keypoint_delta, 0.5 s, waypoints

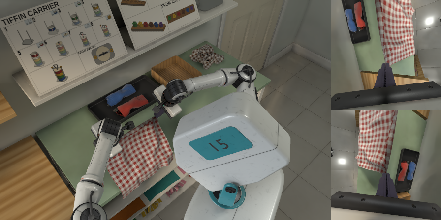R -30 949 840, -28 90 33, -59 -44 68, 2. L -244 949 657, -28 90 33, 59 44 -68, 2. Base. Camera 1942, 0 74 67, 100 0 0

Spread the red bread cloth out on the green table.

R484519520494497506500500499 L484518520494496504499499498 B500500500
